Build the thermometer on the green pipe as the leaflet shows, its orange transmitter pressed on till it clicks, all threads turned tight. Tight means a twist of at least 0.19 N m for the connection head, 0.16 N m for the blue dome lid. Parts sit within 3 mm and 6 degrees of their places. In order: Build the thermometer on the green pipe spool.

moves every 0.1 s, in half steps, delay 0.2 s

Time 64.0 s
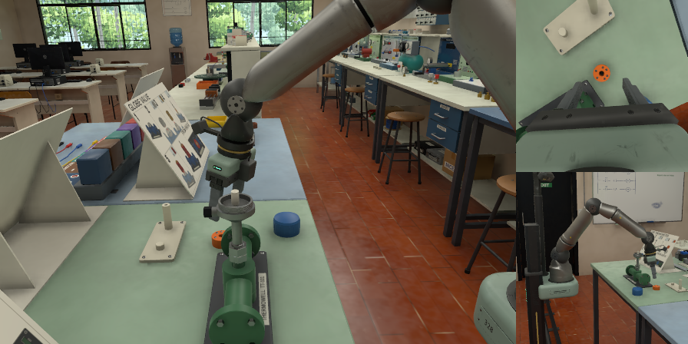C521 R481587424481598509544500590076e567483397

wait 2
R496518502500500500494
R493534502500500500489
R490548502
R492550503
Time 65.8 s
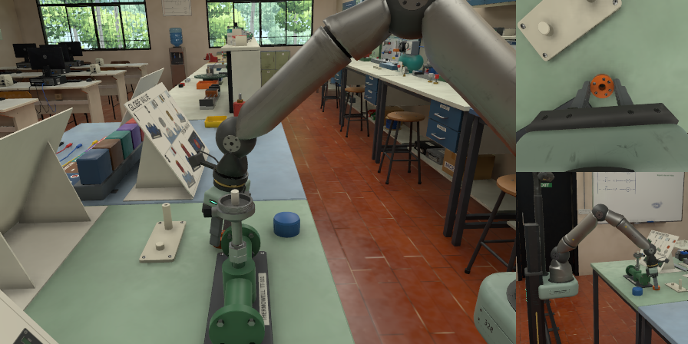C521 R477604425481598509544500590043e558492400

hold
R500478500
R500452500
R500424500
R498408499
R502400489500498500500e537466482
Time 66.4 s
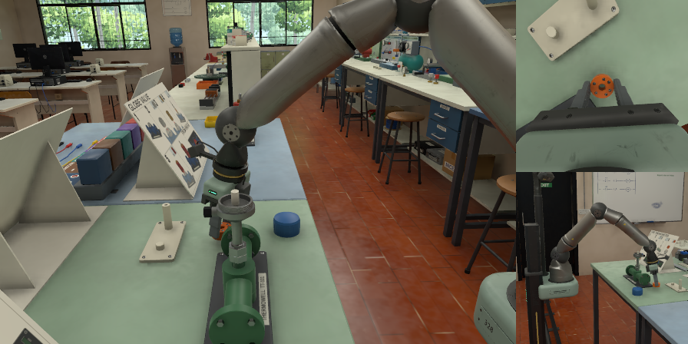C521 R478597425481598509544500590043e560490400

R505402476500496500500e541464477
R510410458500492500500
R514420438500490500500
R519432426500488500500
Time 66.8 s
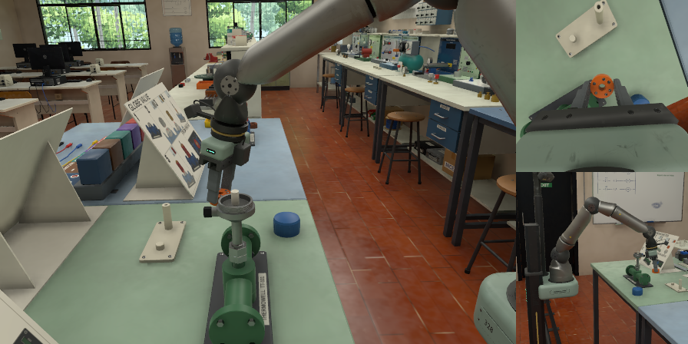C521 R479573420481598509541500591043e570480393

R519442416498484499500
R521446415498482499500
R522446413500484500500
R522446413500484500500
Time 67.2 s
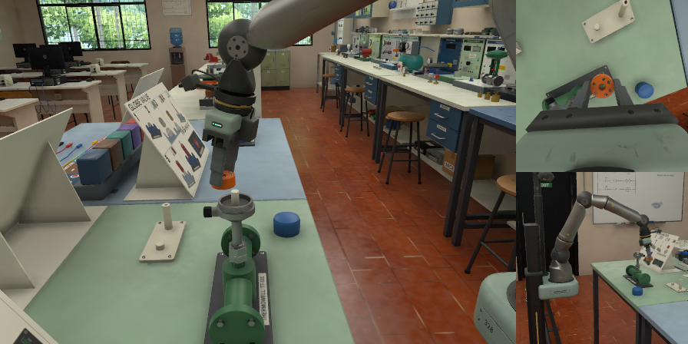C521 R482561405480598506532500595043e577474385

R521450415500484497500
R520460422498486499500
R517476435500488500500
R509500463
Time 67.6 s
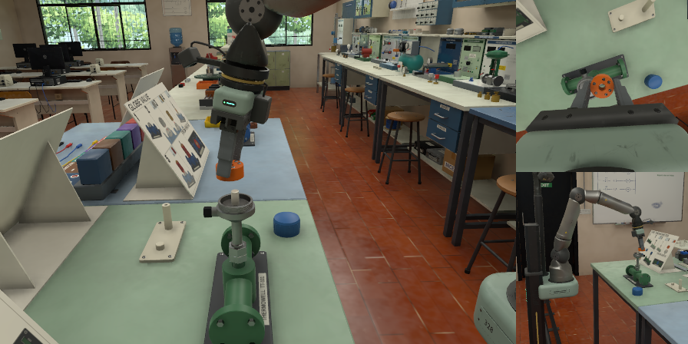C521 R487550386480598504520500598043e585468375

R503520484
R500520497
R500510500
R500504500
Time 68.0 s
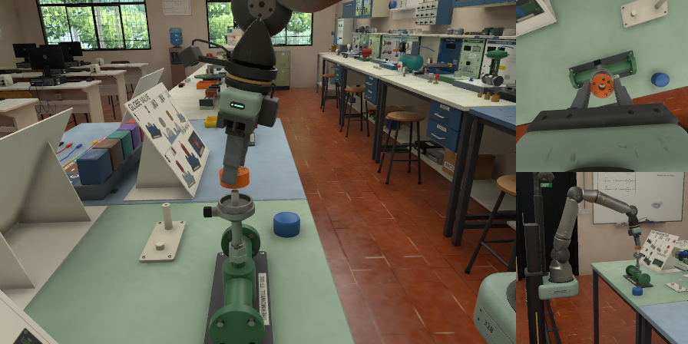C521 R489550379480598504516500599043e588467372

R500502500
hold
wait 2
R500504500
R500508500
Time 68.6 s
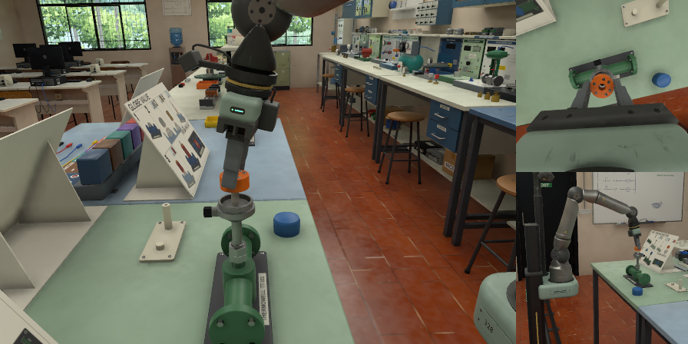C521 R489551379480598504516500599043e587467372

R500510500
R500510500
R500510500
R500510500
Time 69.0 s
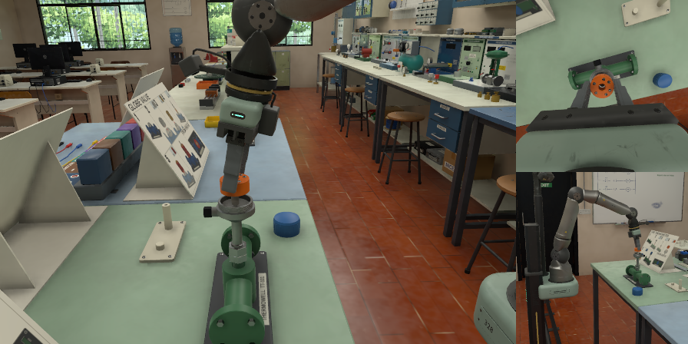C521 R489553378479598504516500599043e587467372

R500508500
R500508500500498500500
R500510500
R500510500
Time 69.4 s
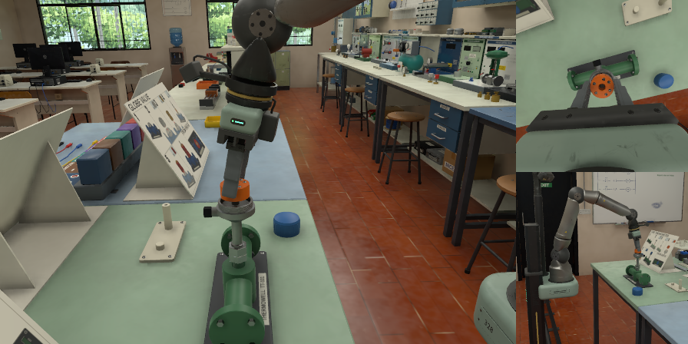C521 R489555379479598504516500599043e586467373

R500510500
R500508500
R500508500
R500508500
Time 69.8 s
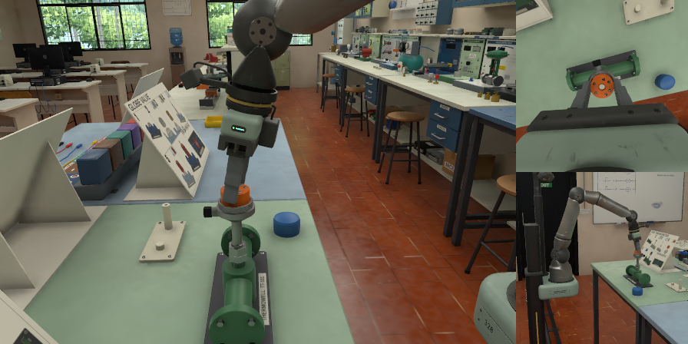C521 R489557379480598503516500599043e585468373

R500510500
R500514500
R500518500
R500520500
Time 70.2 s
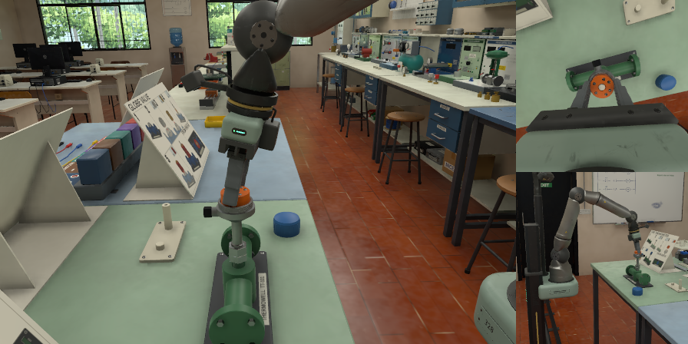C521 R489558379479598504516500599043e585468373

R500520500
hold
R500514500
R500510500
R500504500
R500500500
hold
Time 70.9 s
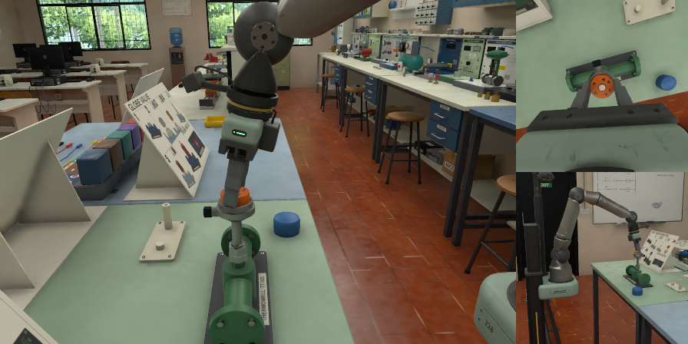C521 R489558379479598504516500599043e585468373

R501498498
hold
hold
R500500500498500499512
hold
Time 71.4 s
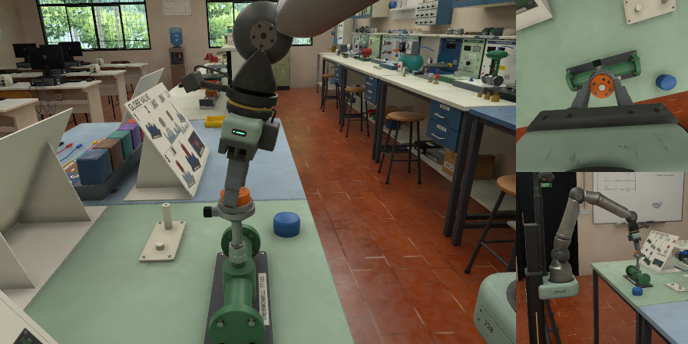C521 R489558378479598504516500599043e585468373

hold
hold
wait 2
R500478503500500500504
R503458508503494500505
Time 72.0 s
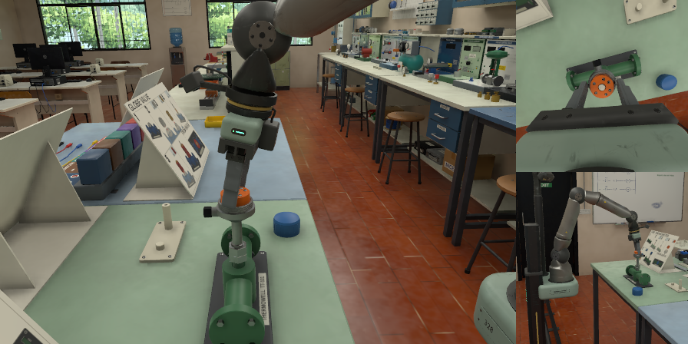C521 R489558378480598503516500599055e585468373

R515458537511470502500
R525468569519448506500
R533480590524434505500
R535492594529428504503
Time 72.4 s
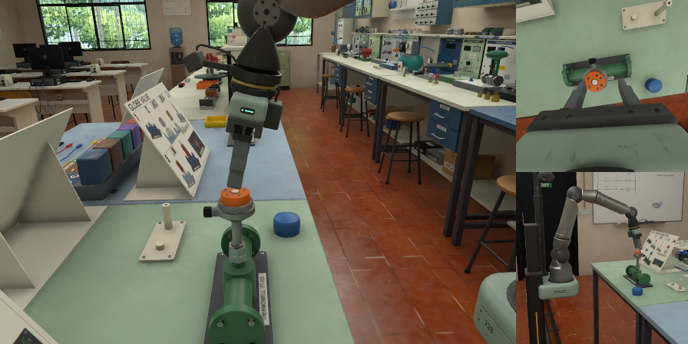C521 R492550387477597506495493600060e591466371

R535508594527426497500
R538522594523426491511e508502528
R536538590517428486500
R539548584511432481510
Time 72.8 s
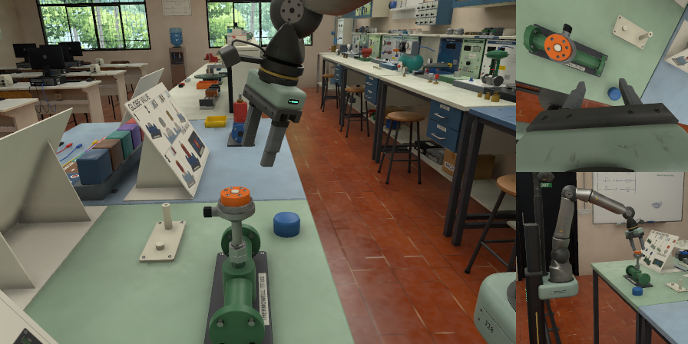C521 R499550404473596510449477583074e596465371

R535556575508434475500
R535564573504438474510
R534568571501440474500
R533570566497444476500
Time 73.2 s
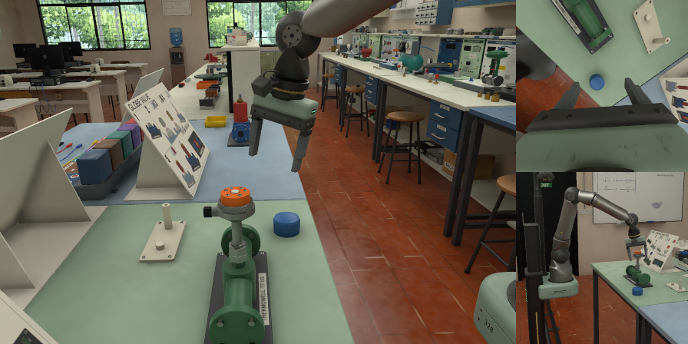C521 R507561422484599506412483545094e593468383

R526576549496456483500
R518578534498470487500
R510562516498484493500
R502540507
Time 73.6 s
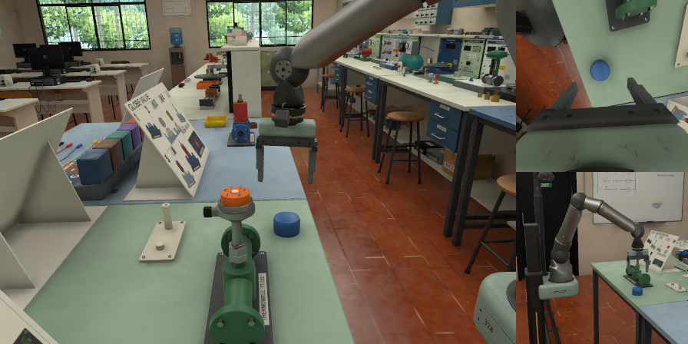C521 R513578435498600500400498509094e588476400

R502522501
R498512499
hold
R500500500
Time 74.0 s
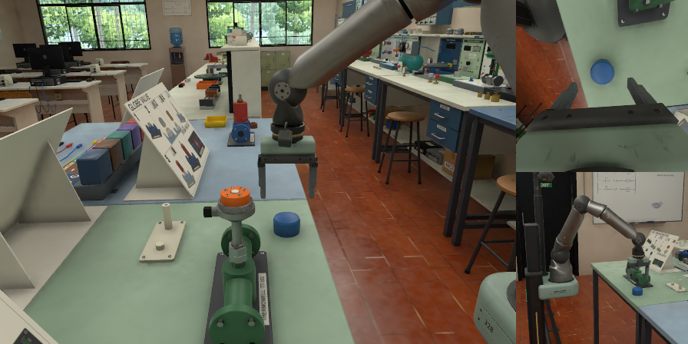C521 R514586437500600499400500504094e585480406

hold
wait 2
R500516500500500500494
R500534500500500500487
R500548500
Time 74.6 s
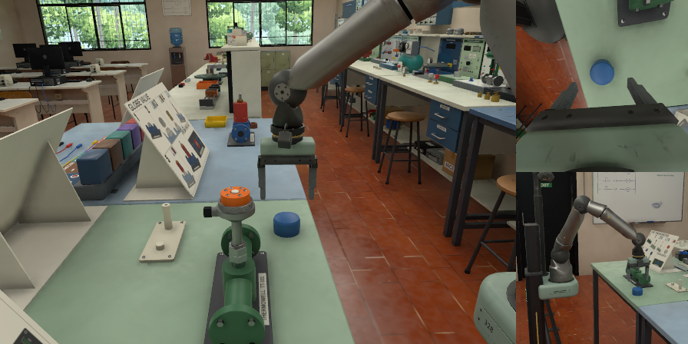C521 R514586436500600500400500505094e584480406

R500552500e486522522
R500548500e487520521
R500540500500500500497e488516516
R500530500e488512511
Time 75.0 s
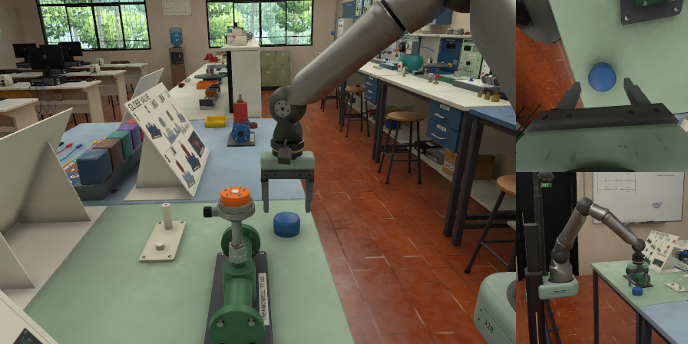C521 R514595437500600500400500505081e582483410

R501526498e491510508
R500516500e496506505
Re499502502
hold
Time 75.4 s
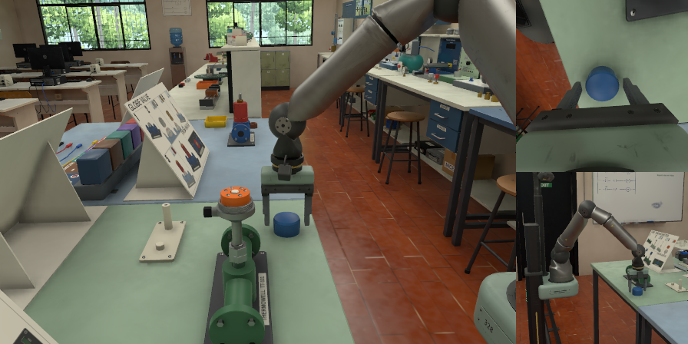C521 R514603436500600499400500505078e579486412

R500500500500500500469
hold
hold
hold
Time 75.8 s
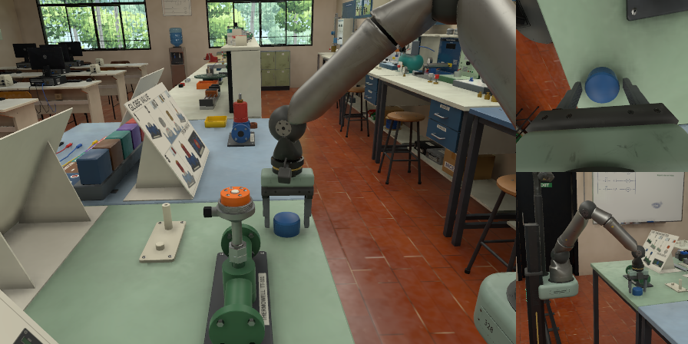C521 R514604437500600500400500505063e579487413

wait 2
R498476499
R498448496500496500500
R495422485502488501500
R489410472500480500500
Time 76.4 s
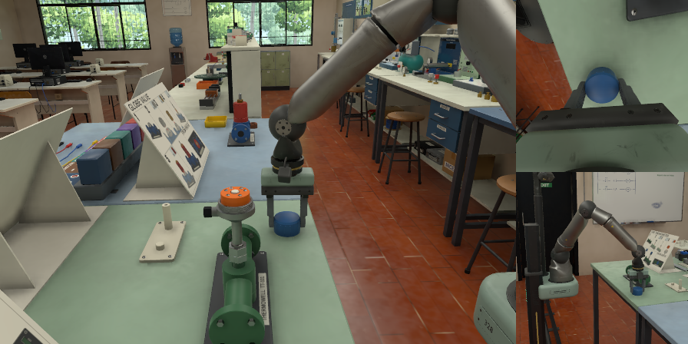C521 R514602436500600499400500505059e579486412

R481406457500470500500
R476408448500460500500
R477410444498458499500
R477412444498458499500
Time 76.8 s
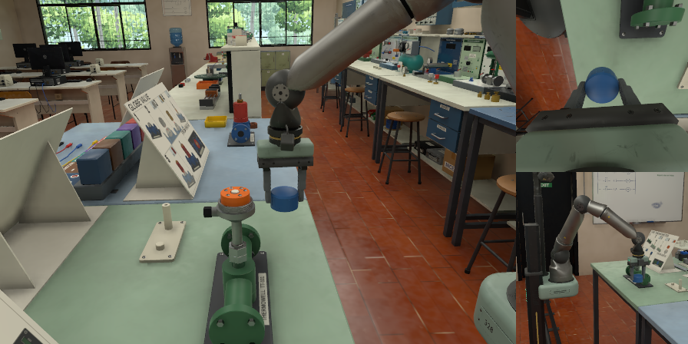C521 R511583431499600500401499489059e585479404

R474414438500456500500
R473416434500452500500
R471424430498446499500
R468432424498444499500
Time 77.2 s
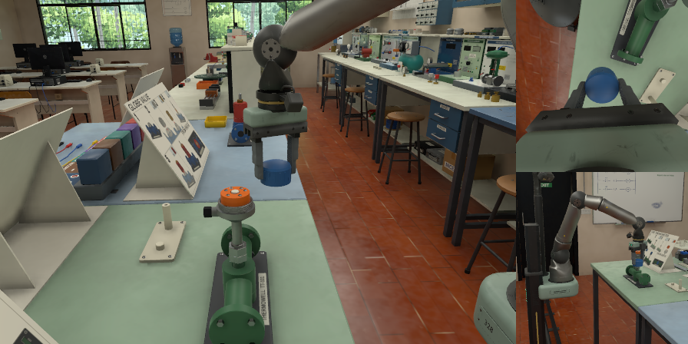C521 R506563418500600500409500458059e588473395

R464446419500440500500e488502495
R464462416500438500500
R464480416500436500500
R464494413500438500500
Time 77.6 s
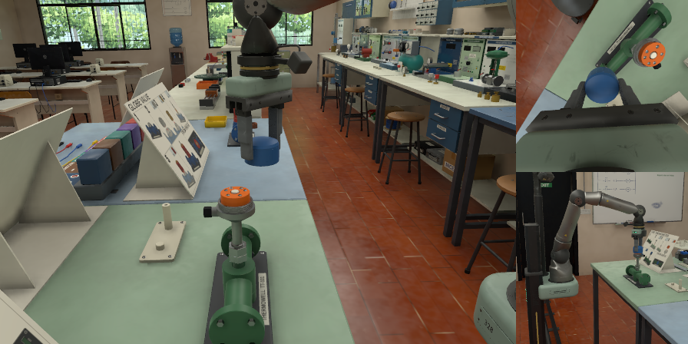C521 R499548401500600500436500423059e587472391

R469504426500446500500
R474512441498456499500
R485522466497474500500
R493528486499490502500
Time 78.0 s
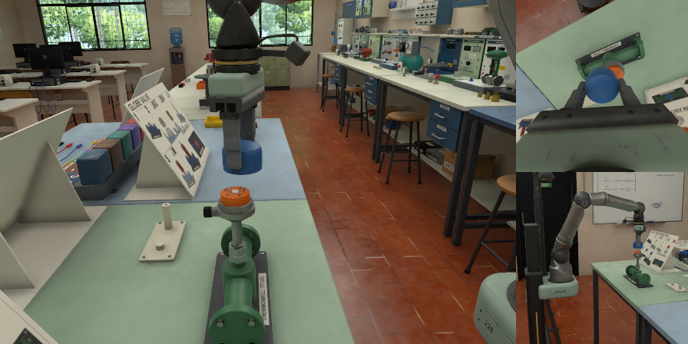C521 R492546383500600501476501403059e580475392

R500522497
R501512498500498500500
R500504500
hold
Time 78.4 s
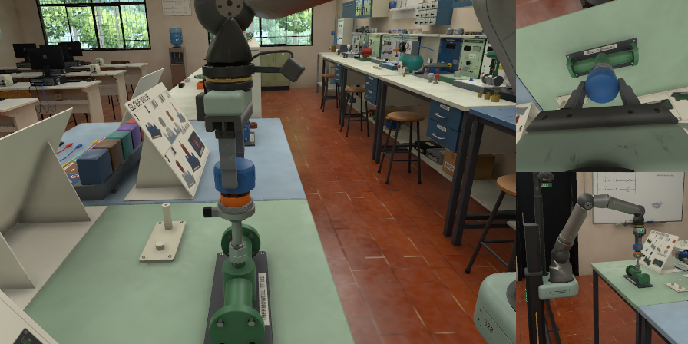C521 R490551378500600500488500401059e577476393

hold
R500500500
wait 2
R500506500
R500510500
R499514502
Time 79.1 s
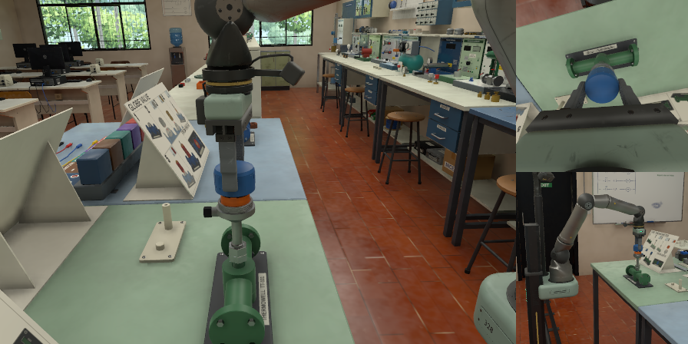C521 R489552378500600500489500401059e577477394

R500514500
R500514500
R500512500
R500512500
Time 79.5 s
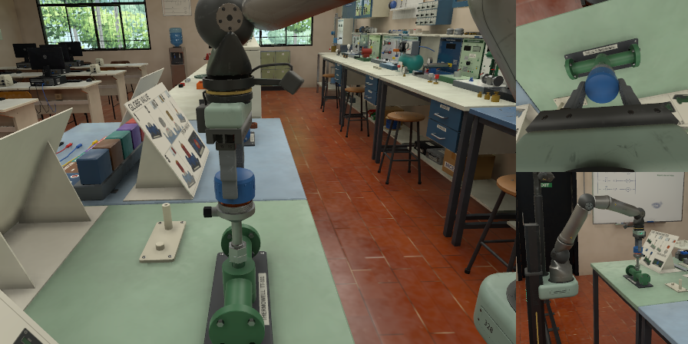C521 R489555378501600500489500401059e576477394

R500512500
R500508500
hold
hold
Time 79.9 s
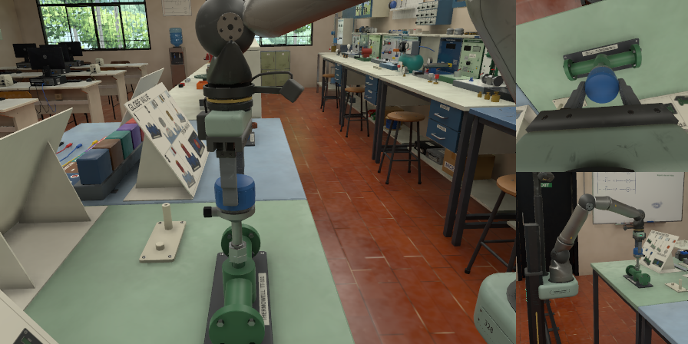C521 R489557378500600500489500401059e576478395

R500500500
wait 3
R499502502500546500504
R500504503500590500500
R500504503500604500500
R500504503500606500500
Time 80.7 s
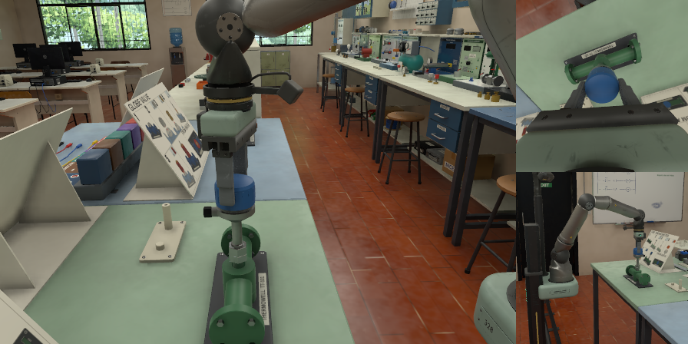C521 R489557378500600500466500406059e576477393

R502504501500606500500
R502504501500606500500
R502504501500606500500
R502504501500606500500
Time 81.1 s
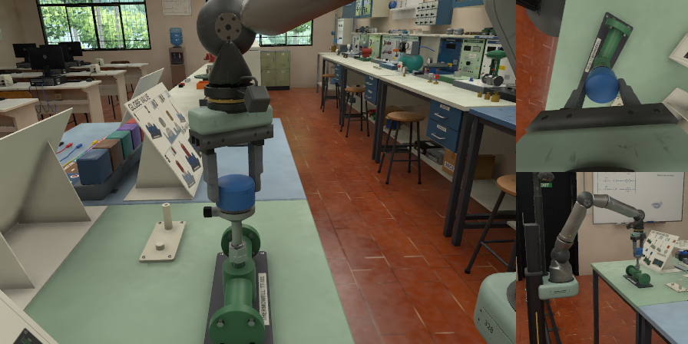C521 R489557378500600500409500458059e576474386

R502504501500608500500
R502504501500608500500
R502504501500606500500
R502504501500606500500
